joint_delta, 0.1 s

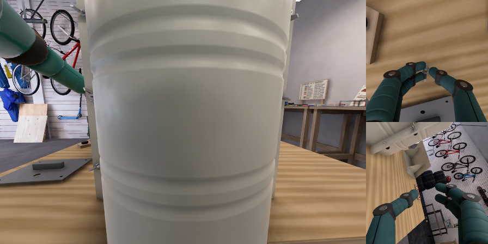R joints 80 82 -52 71 1 67 98, 628 -270 867, 25 97 -3, 31 -5 95, 30, tips 0 -24 146, 12 23 146, -12 22 146. L joints 74 102 -75 50 124 -69 71, 414 737 671, 2 0 -100, 31 -95 0, 5, tips 0 12 146, 12 -10 146, -12 -11 147. Torso joints 264. Base. Head 34 8. Camera 160 52 848, 82 56 -13, 56 -83 0

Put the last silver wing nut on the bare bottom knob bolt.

R497499500501501500497502t500498499i500502500m500503500 L502502502501498496501495t500494498i500504499m500504499 B500500500 E500500
